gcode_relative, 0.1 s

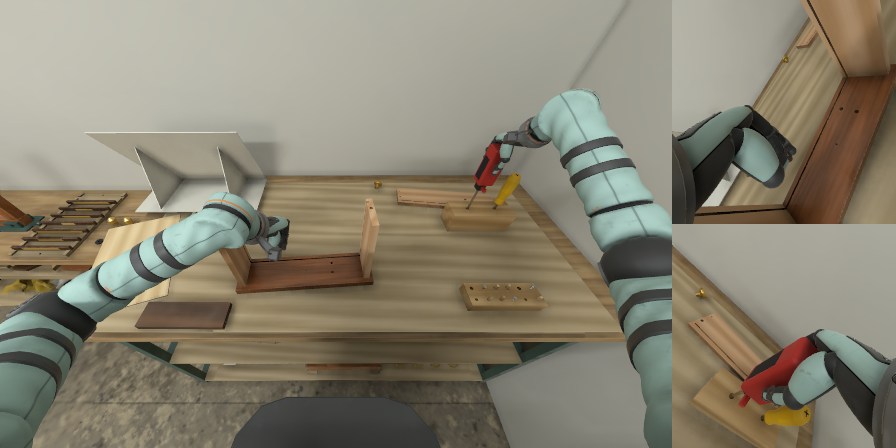R 656 -416 239, 2 2 -100, 100 -6 2, 35, tips 13 15 104, 16 63 105, 4 63 105. L 459 125 144, 0 0 -100, -94 34 0, 0, tips 18 -37 68, 14 -40 105, 5 -36 62. Base. Head 0 42. Camera 118 -2 582, 69 0 -73, 0 -100 0

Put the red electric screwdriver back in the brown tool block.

T1 G91 G1 X0.0 Y0.0 Z0.0 A0.0 B0.0 C0.0 S19.9
